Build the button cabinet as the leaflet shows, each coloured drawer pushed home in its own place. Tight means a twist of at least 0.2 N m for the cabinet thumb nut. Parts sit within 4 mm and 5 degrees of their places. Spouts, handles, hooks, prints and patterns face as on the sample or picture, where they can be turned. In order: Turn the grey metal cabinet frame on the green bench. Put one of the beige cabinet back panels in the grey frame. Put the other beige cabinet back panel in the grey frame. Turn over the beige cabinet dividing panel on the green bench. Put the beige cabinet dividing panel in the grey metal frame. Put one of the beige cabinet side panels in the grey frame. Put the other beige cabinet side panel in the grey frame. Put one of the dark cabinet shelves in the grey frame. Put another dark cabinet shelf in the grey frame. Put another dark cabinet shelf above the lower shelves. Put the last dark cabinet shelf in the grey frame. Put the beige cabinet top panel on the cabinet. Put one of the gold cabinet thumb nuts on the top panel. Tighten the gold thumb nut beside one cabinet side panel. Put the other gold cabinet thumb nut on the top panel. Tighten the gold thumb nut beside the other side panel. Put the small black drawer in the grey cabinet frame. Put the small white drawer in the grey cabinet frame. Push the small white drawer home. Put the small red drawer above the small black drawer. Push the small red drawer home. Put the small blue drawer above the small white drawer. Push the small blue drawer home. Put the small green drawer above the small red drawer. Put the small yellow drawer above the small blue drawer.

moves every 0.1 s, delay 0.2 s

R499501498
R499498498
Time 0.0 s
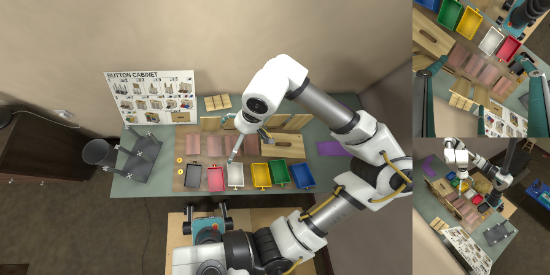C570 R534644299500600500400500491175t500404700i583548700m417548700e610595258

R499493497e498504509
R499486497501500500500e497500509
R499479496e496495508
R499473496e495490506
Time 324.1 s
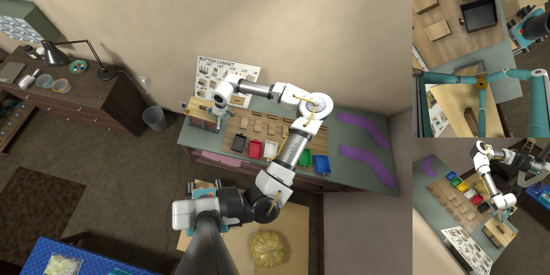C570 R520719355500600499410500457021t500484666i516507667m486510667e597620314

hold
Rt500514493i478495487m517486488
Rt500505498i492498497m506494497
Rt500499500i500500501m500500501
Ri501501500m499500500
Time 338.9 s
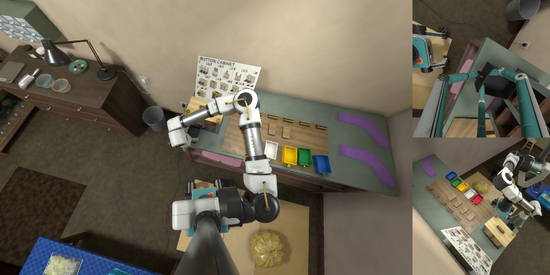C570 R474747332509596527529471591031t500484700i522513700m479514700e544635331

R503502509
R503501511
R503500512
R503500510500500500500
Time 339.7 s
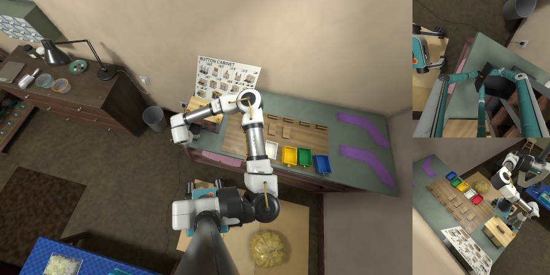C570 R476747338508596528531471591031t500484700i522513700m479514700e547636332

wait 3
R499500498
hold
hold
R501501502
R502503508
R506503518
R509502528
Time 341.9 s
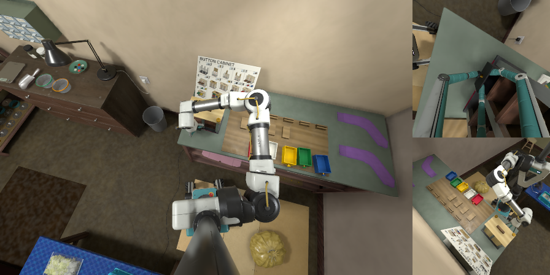C570 R482749358508596528531471591031t500484700i522513700m479513700e556638332

Rt500494499i499499499m500498499
Rt500496498i499498498m499497499
Rt500496498i499497498m499497499
Rt500495499m499497500
Rt500492501i500499501m499498501
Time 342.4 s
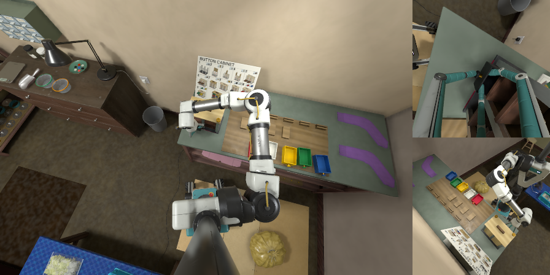C570 R482749358508595529531470590033t500479699i521512699m479512699e556638332

Rt500489501i500501501
Rt500491501i500502501m500501501
Rm501503501
Rt500499501m501504501
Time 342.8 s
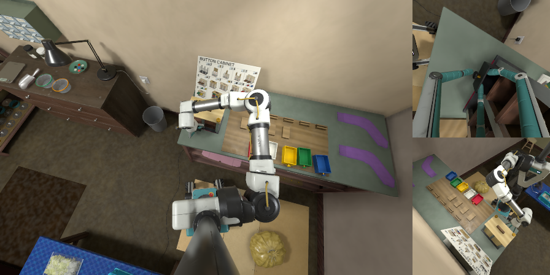C570 R482749358508596529531470591040t500468699i521511699m478510700e556638332

Rt500501500m501502500
Rt500502500m500499499
Rt500502500
Rt500502500
hold
R499500498
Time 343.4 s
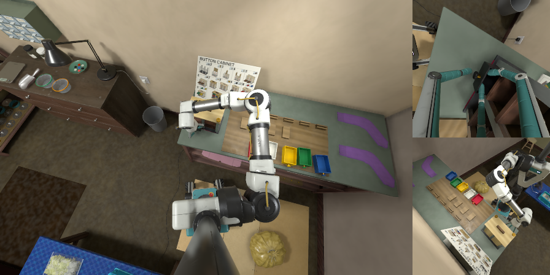C570 R482749358508596529531470591041t500468700i521512699m479512700e556638332

R499497498501500499500
R499493498502499498500
R499488497503499497500
R498486495505499497500
R497488490507500497500
R495491485510500496500
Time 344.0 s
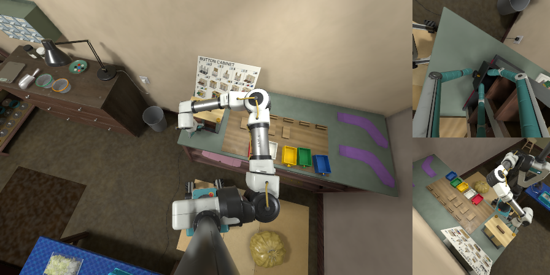C570 R482747358509595530530469590040t500468700i521512699m479512700e555636332

R493496481512500496500
R493501479513500495500
R494508482514500495500
R495515486514500495500
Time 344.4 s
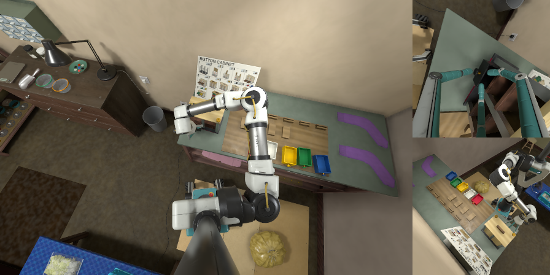C570 R482743355512591539528459587040t500468700i521512699m479512700e549632331

R496519491514500495500
R498521495513500496500
R499518499511500497500
R500515502509500497500
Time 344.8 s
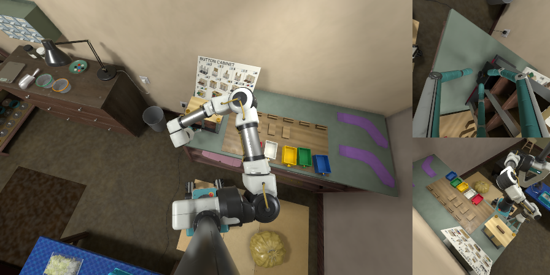C570 R481746351517584552525445580040t500468700i521512699m479512700e537632330

R501510505
R502506509
R503503511
R504501513
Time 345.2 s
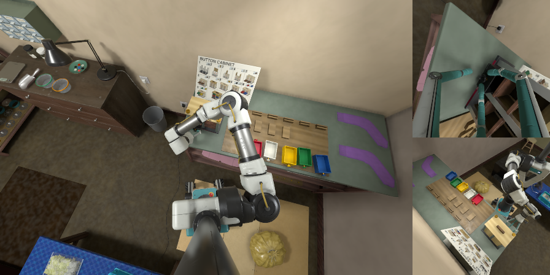C570 R481751353520577561523436573040t500468700i521512699m479512700e530636329

R503500512
R502500510
hold
hold
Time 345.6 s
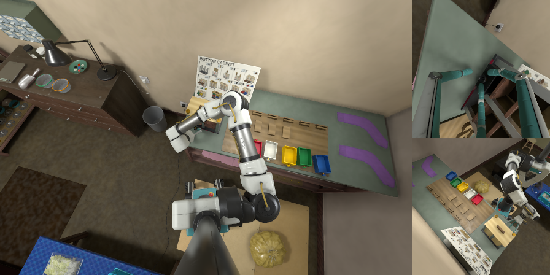C570 R482751357520576561523436573040t500468700i521512699m479512700e531636330

hold
hold
hold
hold
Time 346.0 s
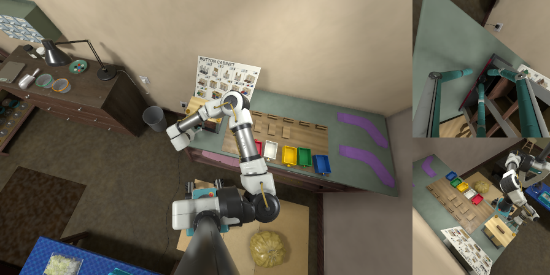C570 R482751358520576561523436573040t500468700i521512699m479512700e532636330

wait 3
R499501499500501500500
R499500501
R499500502
R500500504
R501500505
R502500506
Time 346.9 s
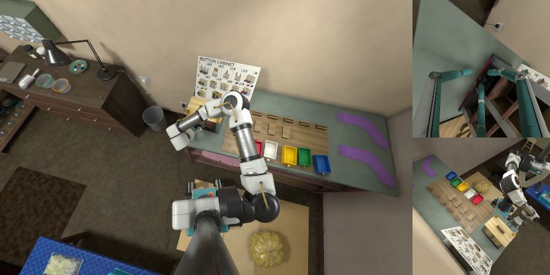C570 R482751359521577561524436573040t500468700i521512699m479512700e532636330

R502501505
R501501504
R501501502
hold
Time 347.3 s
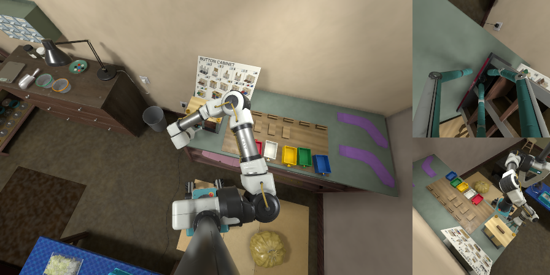C570 R483751361521577561524436573040t500468700i521512699m479512700e533636330

hold
R499500499
hold
hold
hold
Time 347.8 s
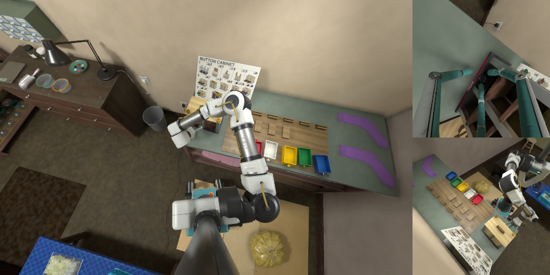C570 R483751362521577561524436573040t500468700i521512699m479512700e534636330

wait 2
R498498493497500501500
R499495486494500502500
R508488476490500503500
R522482468488500504500
R541477464488499504500e557477499
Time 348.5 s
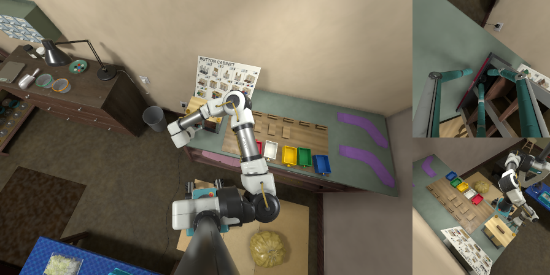C570 R483751361520577560524437574040t500468700i521512699m479512700e535635330

R557475462490499503500
R568474461492499503500
R573474461492500502500
R576477463492500502500
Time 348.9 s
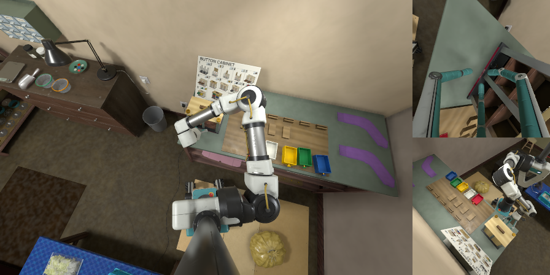C570 R493745350516585549526448581040t500468700i521512699m479512700e550627330

R578480466493500502500
R581485471493500501500e599490460
R583490476493500501500e602497449
R584496481494500501500e604506438
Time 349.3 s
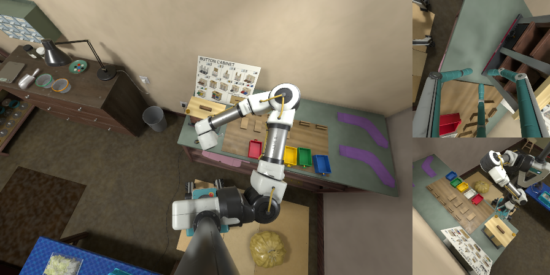C570 R517737338513590542527456586040t500468700i521512699m479512700e578619323

R585501485494500501500e603518427
R584505486494500501500e601528415
R581506485495500501500
R572506483496500501500
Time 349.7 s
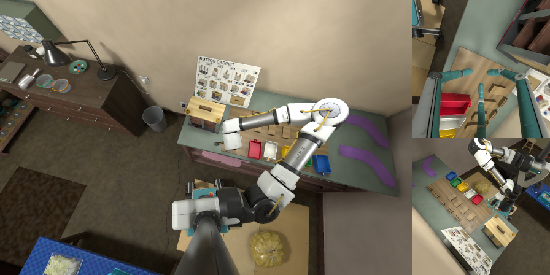C570 R544734332511592536527462588040t500468700i521512699m479512700e611619305

R562506481
R554505480497500500500
R549505477498500500500e531601406
R548504474498500500500e515594406
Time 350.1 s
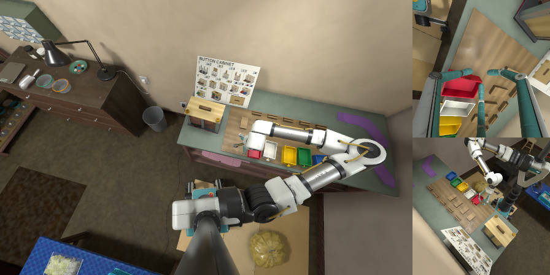C570 R567736328509594532527467590040t500468700i521512699m479512700e638636272

R549504469e501573409
R555504463e492548404
R561503457e482535399
R557506458e477525410
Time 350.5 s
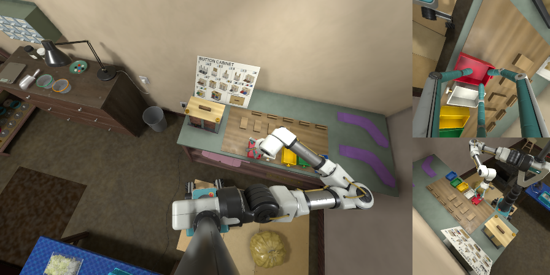C570 R582737321508595530527469591040t500468700i521512699m479512700e645669240

R546511464
R529514477
R515514488
R506509495
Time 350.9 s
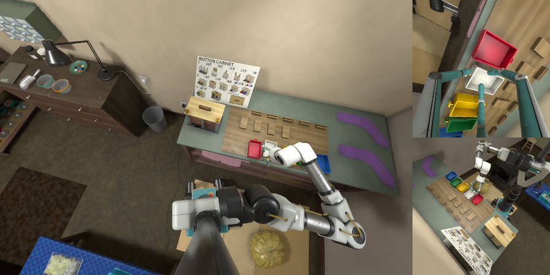C570 R599739309508595530527469591040t500468700i521512699m479512700e638680208

hold
R500502498
hold
hold
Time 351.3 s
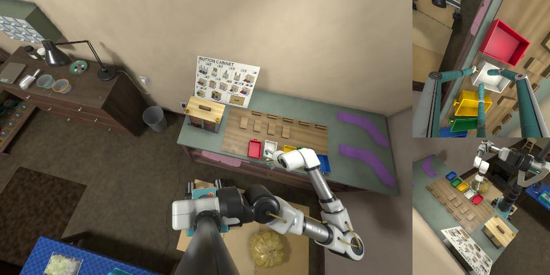C570 R604743307509595530527469591040t500468700i521512699m479512700e635681202

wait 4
R499505499
R499510499e504501511
R499515499
R499517498
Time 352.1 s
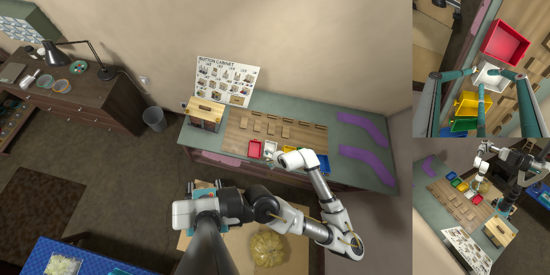C570 R604743306509595530527469591040t500468700i521512699m479512700e635681202

R499515497
R499511496
hold
hold
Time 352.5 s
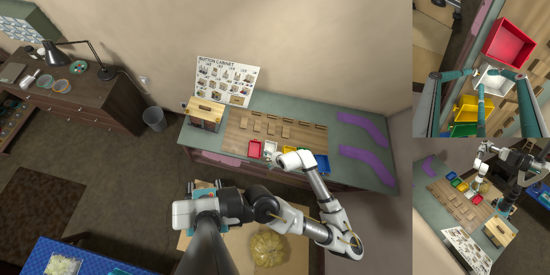C570 R604747306509595530527469591040t500468700i521512699m479512700e635681201

hold
hold
Rt500508500
Rt500506501
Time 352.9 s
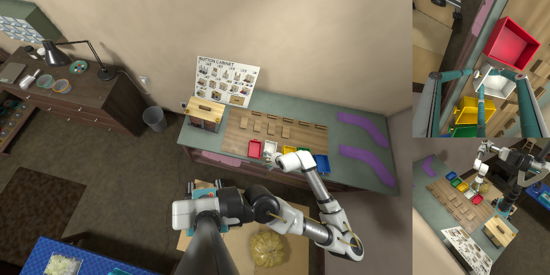C570 R604749306509595530527469591040t500468700i521512699m479512700e635681201

Rt500507501
Rt500507500
Rt500509499
Rt500509499
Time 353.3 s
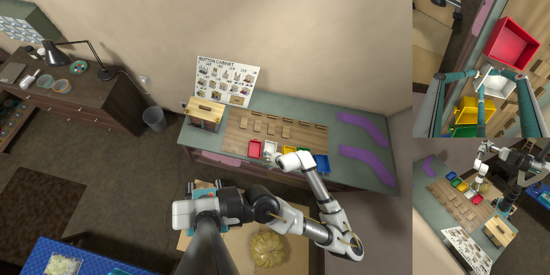C570 R604749306509595530527469591035t500477701i521512699m479512700e635681201

Rt500510498i501499500
Rt500511498m500497500
Rt500512497i501496500m500495499
Rt500513496i501493500m500492499
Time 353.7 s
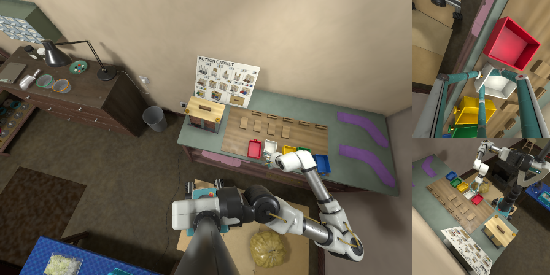C570 R604749306509595530527469591032t500483700i521514700m479515700e635681201

Ri501490499m500490498
Ri500489499m501489498
hold
hold
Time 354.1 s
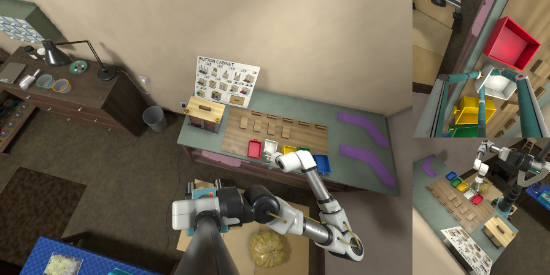C570 R604749306509595530527469591031t500484700i522514700m479514699e635681201

R499492499
R498483499e506499513
R496467501e508498520
R492454505e513495530
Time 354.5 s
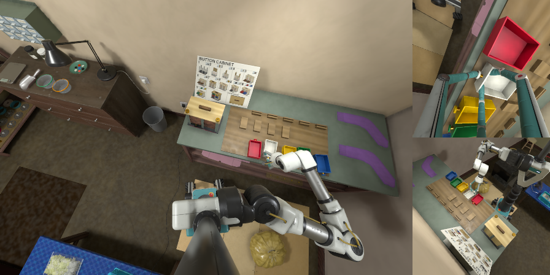C570 R604748306509595530527469591031t500484700i522513700m479513699e635681201

R482443515e523485552
R473437525e529473576
R466434532e530460593
R462433535e524449601
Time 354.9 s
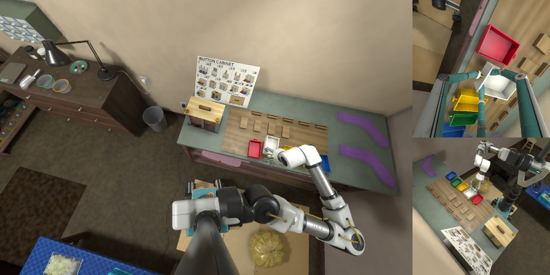C570 R601734309509595530528469591031t500484700i522513700m479513699e637680206

R460433535
R459432535500500500500
R455434533
R449437529
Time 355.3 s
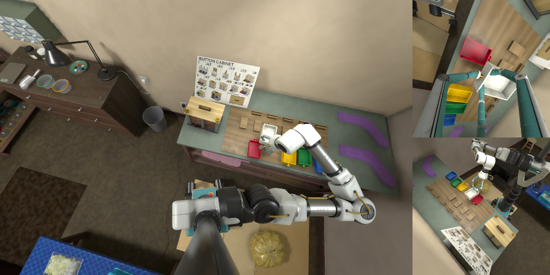C570 R589713320509595530527469591031t500484700i522513700m479513699e645668234

R438447519
R429459508500500500500
R422477493e464439571
R419493481e457443567
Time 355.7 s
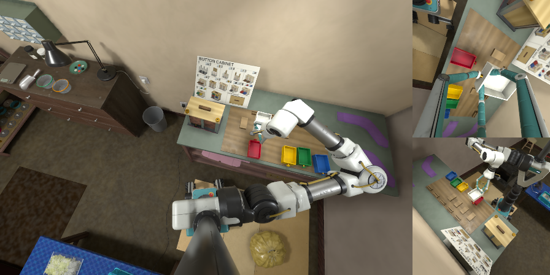C570 R573694329509595529528469591031t500484700i522513700m479513699e643646260

R418505471e450448565
R419512466e442453565
R420518466e432457565
R422524469e423465565
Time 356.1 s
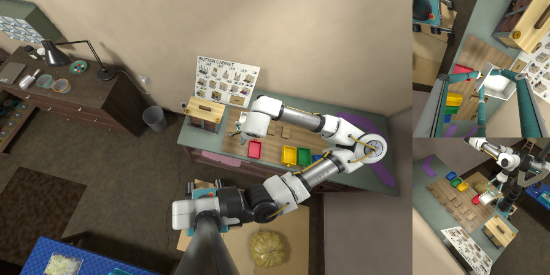C570 R548691324510595529528469591031t500484700i522513700m479513699e630626283

R425533475e417477563
R429544482499501501500e415491560
R437556492
R445565501
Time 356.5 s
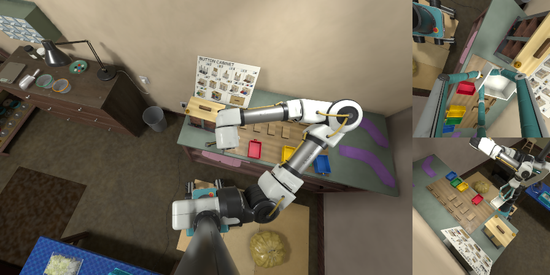C570 R525699315510595529528469591031t500484700i522513700m479513699e606611304

R454571509
R460575514e451546538
R464575517500500502500e456549530
R467573517
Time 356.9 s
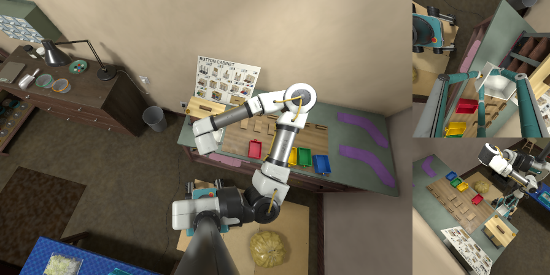C570 R508719316510595528529470591031t500484700i522513700m479513699e580614320

R475562517500500501500
R483549515
R491532512
R496519508
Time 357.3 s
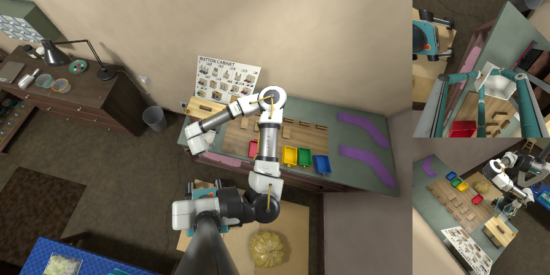C570 R499740322510596527529471591031t500484700i522513700m479513699e566628329

R499509504
hold
hold
R499501499
